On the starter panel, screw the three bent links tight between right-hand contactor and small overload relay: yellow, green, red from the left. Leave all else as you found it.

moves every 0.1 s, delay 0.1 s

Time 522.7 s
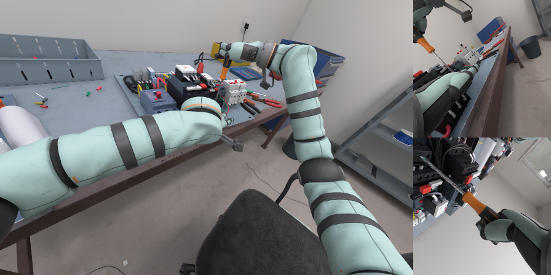C541 R518525371436511576424496436000t531563579i519534555m504533552e586562300 L530578335525594523479528406025t547413563i522379581m503371586e455551257 E472515

R490496490500467501500
R495496493500483501500
hold
R500499498500500499500
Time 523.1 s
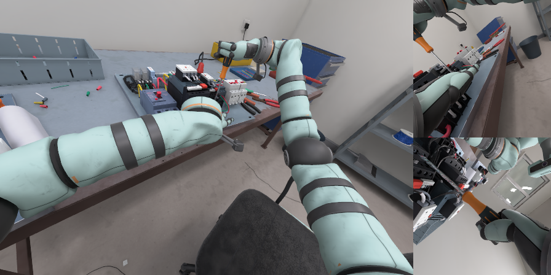C541 R515524368415509553447495415000t531563579i519534555m504533552e577554304 L530577334525594523479528406025t547413563i522379581m503371586e456550257 E472515

hold
R499499498
R499500498
R500502498
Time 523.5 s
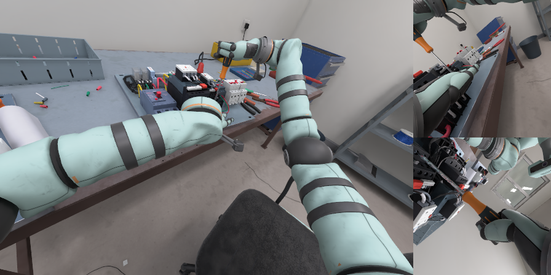C541 R515524368416510553447495416000t531563579i519534555m504533552e577554304 L530578334525594523479528406025t547413563i522379581m503371586e456551257 E472515

R500504498
R499504499
R502503502500512500500
R507504506500529499500e526534490
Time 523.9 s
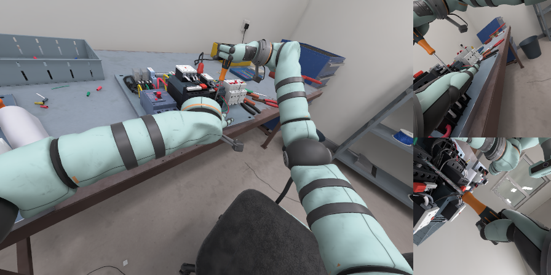C541 R516526369420510559441495420000t531563579i519534555m504533552e579557303 L530578335525594523479528406025t547413563i522379581m503371586e456551257 E472515

R512504507500538500500
R513504506501541501500
R513504504502541500500e532510485
R512504501503539500500e520505490
